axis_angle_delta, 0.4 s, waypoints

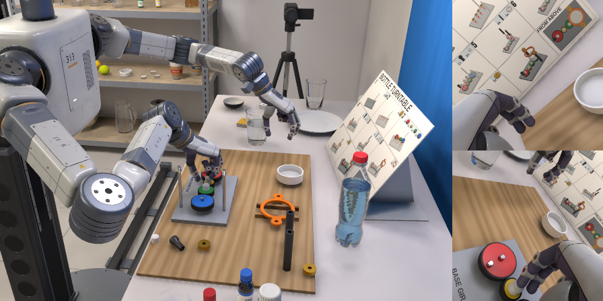R 428 6 78, 2 3 -100, 81 59 3, 21, tips 15 28 125, 24 63 124, 7 65 125, -10 40 66, -21 39 60. L 618 239 103, 0 0 -100, -99 10 0, 50, tips 15 -14 124, 24 -80 125, 7 -80 126, -10 -40 66, -21 -39 60. Camera 632 -1004 689, -13 88 -46, 99 14 0

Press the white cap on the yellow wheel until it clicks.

right position: -0.1 -0.3 -0.9; rotation: -0.71 0.70 -0.07 2.0; gripper: 2.3; thumb: 0.0 0.0 0.0; index: 0.0 0.4 0.2; middle: 0.0 0.0 0.0; ring: 0.0 0.0 0.0; little: 0.0 0.0 0.0
left position: 0.2 0.0 -0.1; rotation: 0.12 0.99 -0.10 0.1; gripper: 5.1; thumb: 0.0 0.0 0.0; index: 0.0 -0.1 0.0; middle: 0.0 -0.1 0.0; ring: 0.0 0.0 0.0; little: 0.0 0.0 0.0
